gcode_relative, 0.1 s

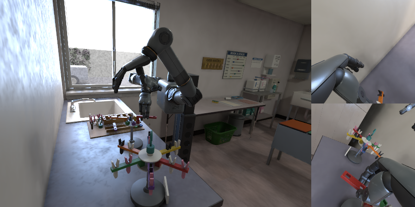R 326 379 208, 0 8 -100, 32 94 8, 12, tips 17 32 123, 25 61 125, 6 61 124, -14 43 56. L 441 606 415, 0 0 -100, -100 0 0, 96, tips 17 13 122, 29 -106 123, 6 -107 125, -18 -107 121. Base. Camera 503 1210 535, -25 -93 -28, -97 25 6

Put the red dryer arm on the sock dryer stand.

T1 G91 G1 X1.1 Y0.2 Z-3.6 A0.0 B0.0 C0.0 S0.3
